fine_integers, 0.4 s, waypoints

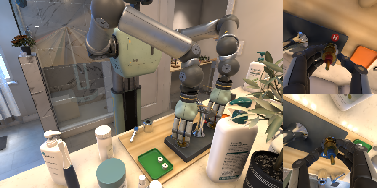R 557 -90 81, 4 -6 -100, 50 -86 8, 44, tips 0 -30 145, 23 25 146, 0 32 147, -23 25 146. L 559 113 82, 1 -7 -100, -26 96 -7, 44, tips 0 30 145, 23 -25 146, 0 -32 147, -23 -24 146. Base. Camera 863 -468 467, -77 48 -41, 53 85 -1
55726,-8960,8137,29638,7949,350,4375,0,-2969,14499,2303,2474,14569,0,3175,14697,-2303,2471,14585,55856,11334,8237,-4090,31079,-1165,4358,0,2965,14496,2303,-2463,14602,0,-3163,14717,-2303,-2430,14623,0,0,0

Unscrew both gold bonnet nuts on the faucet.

55831,-8968,8187,30165,-5460,-187,4097,0,-3002,14495,2303,2726,14598,0,2921,14701,-2303,2741,14650,55958,11375,8222,9763,30257,-1193,4078,0,3018,14510,2303,-2845,14608,0,-2902,14671,-2303,-2735,14654,-2,-12,2
